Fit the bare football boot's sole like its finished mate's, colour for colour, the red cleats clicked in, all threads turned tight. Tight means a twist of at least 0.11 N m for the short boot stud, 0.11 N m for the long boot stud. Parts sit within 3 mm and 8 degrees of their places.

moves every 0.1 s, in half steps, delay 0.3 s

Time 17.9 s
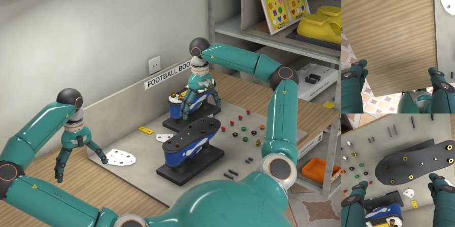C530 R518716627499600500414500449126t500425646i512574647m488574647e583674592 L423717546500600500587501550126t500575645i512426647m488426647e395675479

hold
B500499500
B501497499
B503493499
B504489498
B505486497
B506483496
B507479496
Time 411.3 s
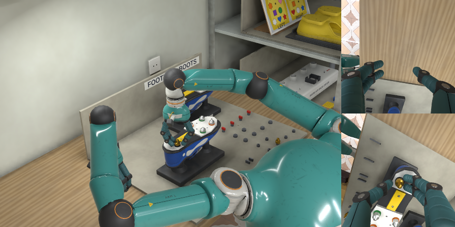C530 R497728592500600500400500508021t500480646i512519646m488518646e566689614 L448726534500600500418500558062t500540645i512461646m488461647e461698468

hold
R500504500
Ri500500501m500501501
hold
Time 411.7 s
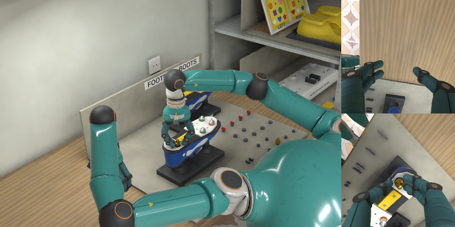C530 R497728592499600500400499496021t500480646i512518646m488518646e566689615 L448726534500600500418500558062t500540645i512461646m488461647e461698468

Ri500497501m500497501
R500498500i500495500m500495500
R500494500i500495500m500495500
Ri500494500m500494500
R501496498500502500500i500495500m500499500
Rt500504499i500498499m500497499
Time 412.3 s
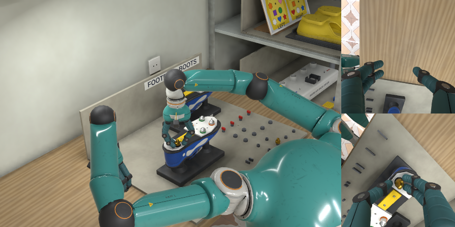C530 R497728592500600500400500496019t500480646i512516647m488516647e566689614 L448726534500600500418500558062t500540645i512461646m488461647e461698468

R500500500500502500500t500507498i500497498m500495498
R500500500t500509497i500494497m500492497
R501500498500510500500
R501498498500546500500t500506498i500494498m500491497
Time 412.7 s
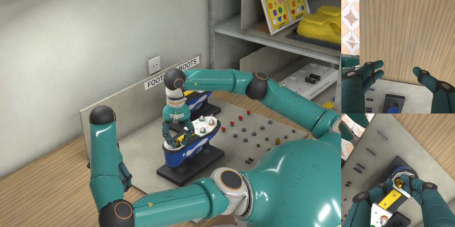C530 R497727592500600500400500497014t500482645i512513647m488514648e566689614 L448726534500600500418500558062t500540645i512461646m488461647e461698468

R501498498500586500500e501486496
R501498498500604500500
R500498497500608500500
R500498497500610500500
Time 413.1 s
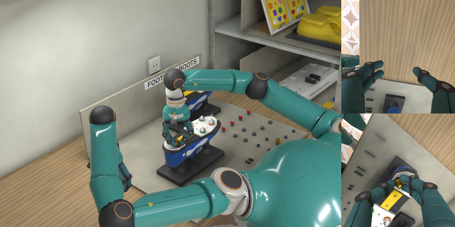C530 R496727592500600500402500521009t500486644i512511646m488513647e566688614 L448726534500600500418500558062t500540645i512461646m488461647e461698468

R500498497500610500500
R500498497500610500500
R500498497502608501500
R500498497502608501500
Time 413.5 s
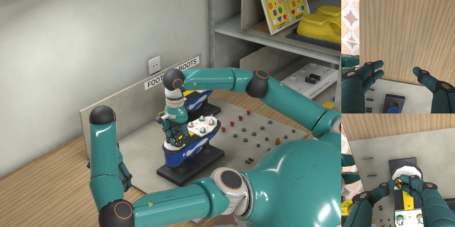C530 R496727592500600500447500585009t500486644i512511646m488513647e566686613 L448726534500600500418500558062t500540645i512461646m488461647e461698468

R500498497500608500500e503482492
R500498497500610500500
R498498499500610500500
R498498499500608500500
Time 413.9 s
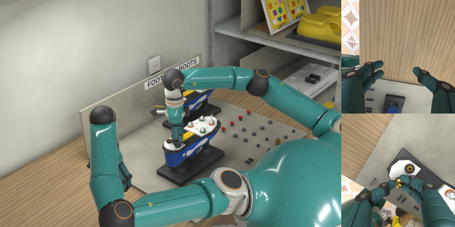C530 R496728592500600500515500599009t500486644i512511646m488513647e566684612 L448726534500600500418500558062t500540645i512461646m488461647e461698468

R498498499502608501500
R498498499502610501500
R498498499500610503500
R498498499499608502500
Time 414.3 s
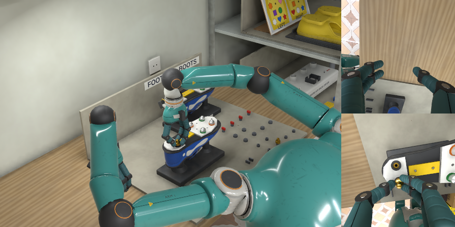C530 R495728592501600500587499549009t500486644i512511646m488513647e567681610 L448726534500600500418500558062t500540645i512461646m488461647e461698468

R498498499500608500500
R498498499500610500500e504480488
R500498500502610501500
R500498500502608501500
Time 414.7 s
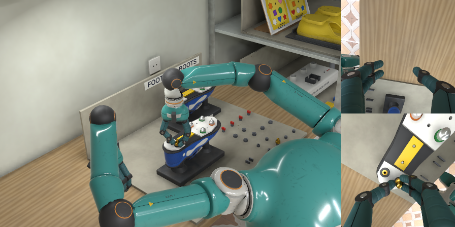C530 R495728593500600500598500481009t500486644i512511646m488513647e568679610 L448726534500600500418500558062t500540645i512461646m488461647e461698468

R500498500500608500500
R501498498499608502500
R501498498502608501500
R501498498502608501500
